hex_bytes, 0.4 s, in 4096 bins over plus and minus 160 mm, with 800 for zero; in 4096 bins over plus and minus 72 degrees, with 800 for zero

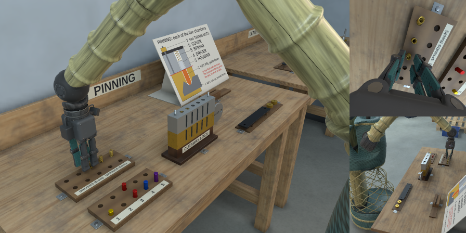R -261 516 721, 1 100 0, 77 -1 -64, 24. Camera 564, 0 46 89, 100 1 0

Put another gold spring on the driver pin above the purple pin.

7FE7FF84A800800800C9B
